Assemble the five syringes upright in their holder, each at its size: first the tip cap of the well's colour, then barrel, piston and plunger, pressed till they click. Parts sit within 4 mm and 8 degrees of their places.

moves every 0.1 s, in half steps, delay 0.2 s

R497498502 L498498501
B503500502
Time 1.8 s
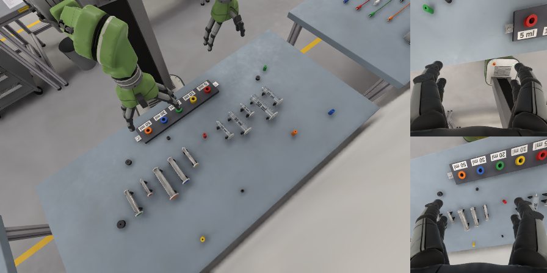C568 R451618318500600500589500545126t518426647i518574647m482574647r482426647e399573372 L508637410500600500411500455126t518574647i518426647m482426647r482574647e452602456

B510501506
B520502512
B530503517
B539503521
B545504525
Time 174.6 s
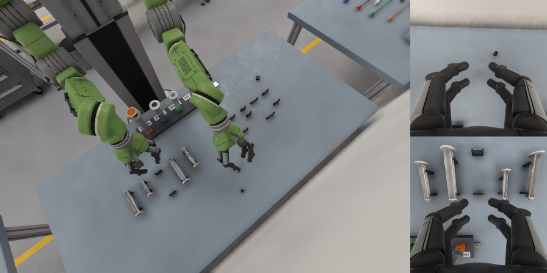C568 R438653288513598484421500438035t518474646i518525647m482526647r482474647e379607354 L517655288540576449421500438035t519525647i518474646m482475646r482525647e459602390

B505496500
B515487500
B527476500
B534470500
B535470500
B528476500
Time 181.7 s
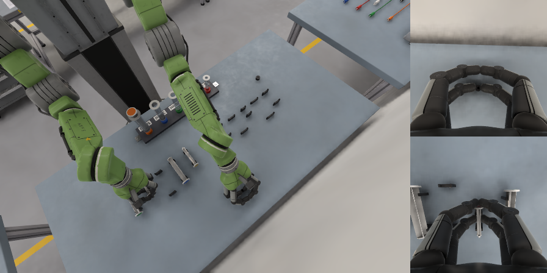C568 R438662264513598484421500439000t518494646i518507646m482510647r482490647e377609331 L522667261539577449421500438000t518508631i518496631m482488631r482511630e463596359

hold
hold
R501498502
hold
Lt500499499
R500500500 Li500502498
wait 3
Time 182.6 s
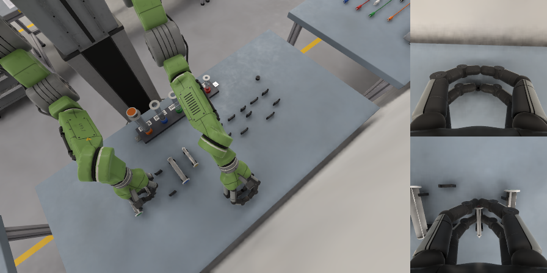C568 R438662264513598484421500439000t518494646i518507646m482510647r482490647e377609331 L522666261539577449421500438000t518509631i518496630m482488631r482511630e463596359

hold
L491482512503502501500
R498494501 L480464529504504502500
R499488503 L460458553507506503500
R500482504497500499500 L444460574510508505500
R503470512495498496500 L436460584511510507500
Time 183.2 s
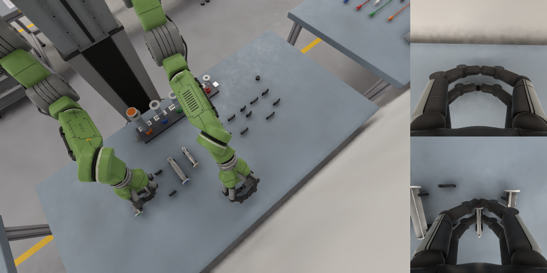C568 R438662264513598484421500439000t518494646i518507646m482510647r482490647e377609331 L520663264538578450420500440000t518509630i518496630m482488631r482511630e461599363

R507460524490498492500m500493497 L436458584511510507500
R516454542484498486500 L438456583511508507500
R520450556479498480500 L439452580512508509500
R520444560474496476500 L438450578514510508500
R522440559473496475500 L438452578514510508500
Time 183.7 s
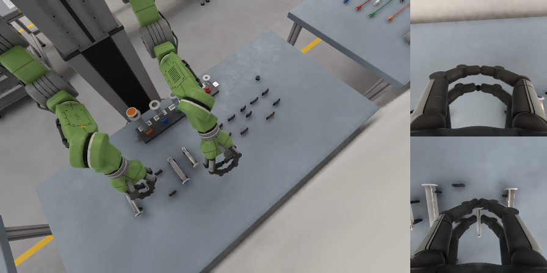C568 R439655267517596478422500438000t518494646i518507646m482510647r482490647e374610336 L505653283531583454416501446000t518509630i518496630m482488631r482511630e451609382

R522446559475496475500 L439458580514510508500
R524454558475496475500 L437464581514510508500
R521472553480496479500 L435474585514510508500
R517488546483496484500 L435486585514510508500
R513498532488498488500 L445494571511508507500
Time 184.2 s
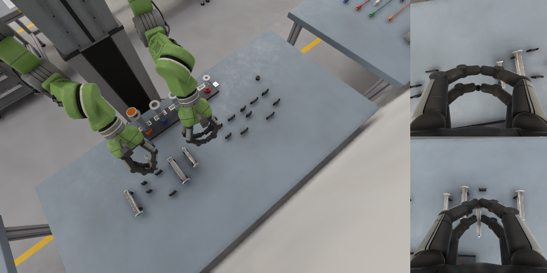C568 R447638284540581457424502435000t518494646i518507646m482510647r482490647e361614350 L487640306521590461411501454000t518509630i518496630m482488631r482511630e443610396

R508500521493498493500 L458498554509506506500
R504500510 L471500537508504505500
R502500503499500498500 L481500523
L490500511
R498500501
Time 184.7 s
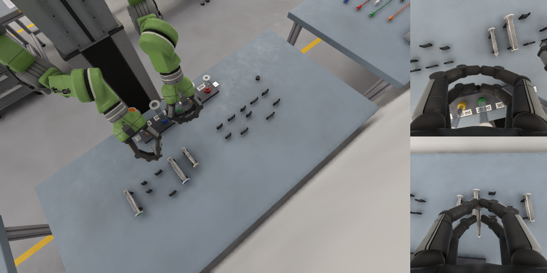C568 R450637291547573450426503433000t518494646i518507646m482510647r482490647e354615354 L474638323514593467408500461000t518509630i518496630m482488631r482511630e437609408

hold
hold
hold
hold
hold
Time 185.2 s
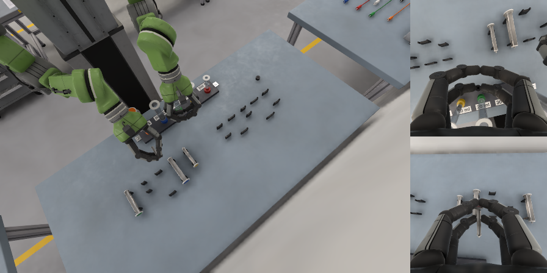C568 R450637291548572450426503433000t518494646i518507646m482510647r482490647e354615354 L473639324513594468408500461000t518509630i518496630m482488631r482511630e437609409

hold
L498500501
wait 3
B499503500
B495513500
B489526500
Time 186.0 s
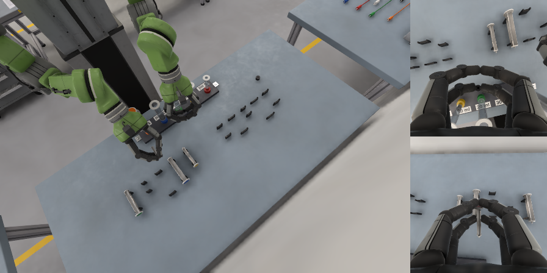C568 R450637291548572450426503433000t518494646i518507646m482510647r482490647e354615354 L473639324513594468408500461000t518509630i518496630m482488631r482511630e437609409

B483539500
B479548500
B477553500
B478553501
L498500497 B480549501
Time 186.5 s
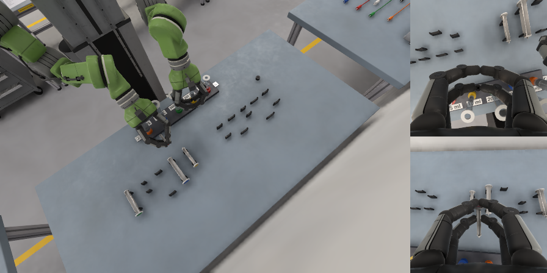C568 R458637305548572450426503433000t518494646i518507646m482510647r482490647e362615369 L480639338514594469408500461000t518509630i518496630m482488631r482511630e445609425

B483540500
B488527500
B494513500
hold
hold
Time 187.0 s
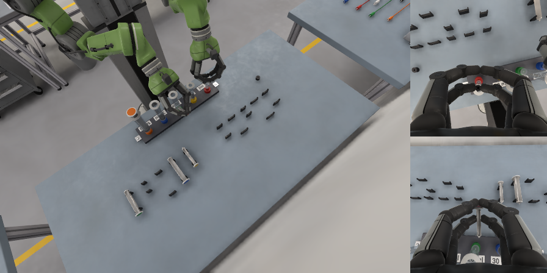C568 R471637329547572450426502433000t518494646i518507646m482510647r482490647e374615391 L494639362513594468408499461000t518509630i518496630m482488631r482511630e457609446

hold
hold
hold
hold
hold
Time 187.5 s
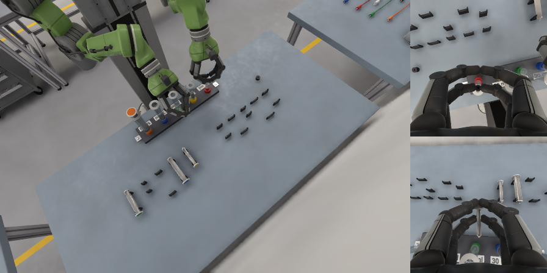C568 R470637328548573450426503433000t518494646i518507646m482510647r482490647e375615392 L493639361514594469408500461000t518509630i518496630m482488631r482511630e458609447

hold
hold
L491502505
L487504513
L487510517
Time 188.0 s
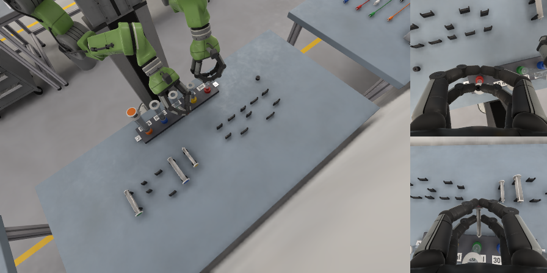C568 R471637329548572450426503433000t518494646i518507646m482510647r482490647e375615392 L494639362513594468408500461000t518509630i518496630m482488631r482511630e458609447

L489512516
L488510512
L491508508
hold
hold
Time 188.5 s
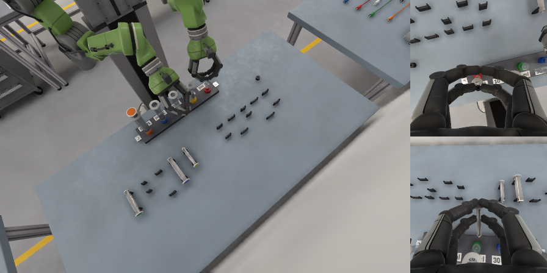C568 R471637329548572450426503433000t518494646i518507646m482510647r482490647e375615392 L491641365513594468408500461000t518509630i518496630m482488631r482511630e456610451

L499498503
Lt500499499
hold
Li500502499
L498500501
hold
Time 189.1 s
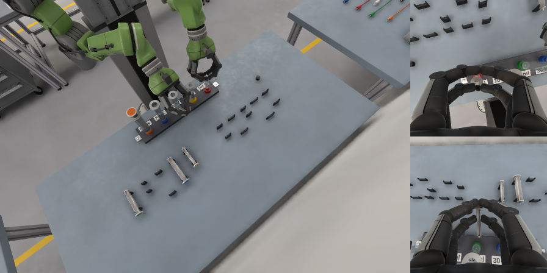C568 R471637329548572450426503433000t518494646i518507646m482510647r482490647e375615392 L490642365513594468408500461000t518509630i518496630m482488631r482511630e456610452

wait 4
L499498503
hold
hold
hold
L503506501500502500500
L506512499
L505512497
L502508499
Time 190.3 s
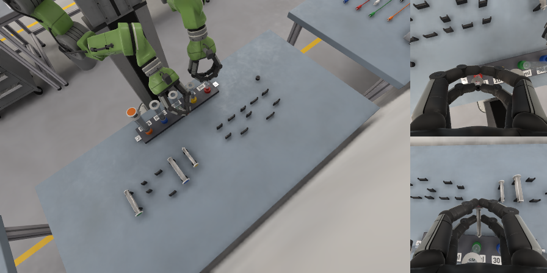C568 R471637329548572450426503433000t518494646i518507646m482510647r482490647e375615392 L491642365513594468408500461000t518509630i518496630m482488631r482511630e456610452

L498506501
L498504501
L499502498
L501500497499500498500
L499500498490500495500
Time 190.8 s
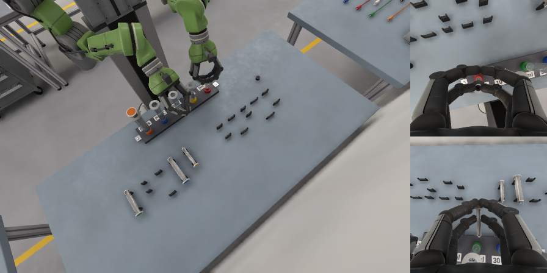C568 R471637329548572450426503433000t518494646i518507646m482510647r482490647e375615392 L492645365513594468408500461000t518509630i518496630m482488631r482511630e456611452

L499498503480500491500
L497496507475500490500
L496496509472500489500
L496496509475500490500
L495496508479500492500
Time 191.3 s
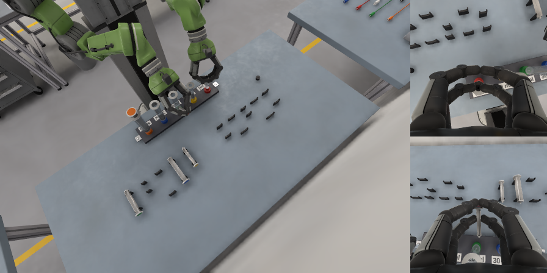C568 R471637329548573450426503433000t518494646i518507646m482510647r482490647e375615392 L492644364519588456408500461000t518509630i518496630m482488631r482511630e453612459

L496498505485500495500
hold
L500500500
hold
hold
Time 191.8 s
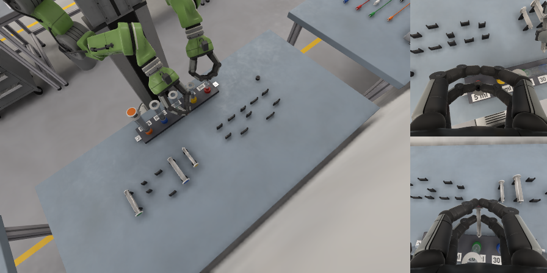C568 R471637329548572450426503433000t518494646i518507646m482510647r482490647e375615392 L491644365523580444408500461000t518509630i518496630m482488631r482511630e449613469

hold
Lt500500499i500500499m500502498r500499499
Lt500508501i500490501m500494500r500506500
Lt500518501i500479501m500486500r500514501
Lt500519502i500477501m500485500r500516501
Lm500489500r500512500
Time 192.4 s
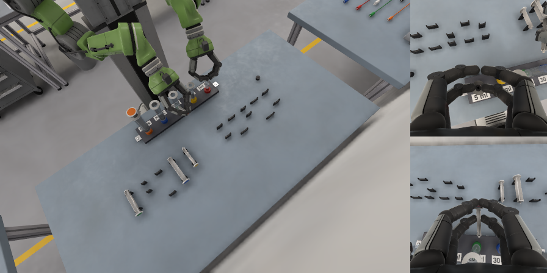C568 R471637329548572450426503433000t518494646i518507646m482510647r482490647e375615392 L491644365523580444408500461007t518514631i518491630m482485630r482514630e449613469

hold
L498498501
Lt500499500i500500499
Lt500499499
hold
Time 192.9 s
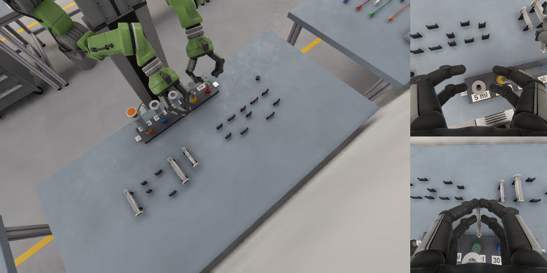C568 R471637329548572450426503433000t518494646i518507646m482510647r482490647e375615392 L491644365523580444408500461043t518530632i518471631m482472631r482528631e449613469

L504490500503500501500
L511474495505500501500
L530476488512500504500
L557494479524500509500i500500501
R508498502498500497500 L577510469529500513500
R526496505492498491500 L586518464529500513500
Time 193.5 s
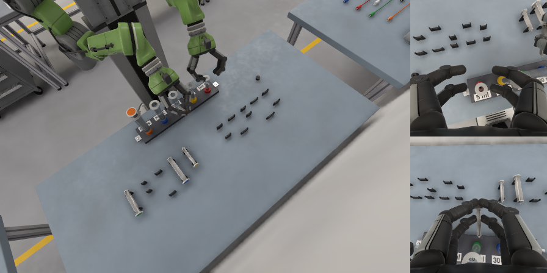C568 R471637329548572450426503433000t518494646i518507646m482510647r482490647e375615392 L495640364522583448408500461041t518529631i518472630m482472631r482529631e451613463

R542492512484498486500 L590524464522500510500
R555488520480498482500 L589526462514500503500
R556486534476496477500 L589526476508498502500
R548482548475496475500 L587528501507498500500
R537482560475496475500 L583530529507500500500
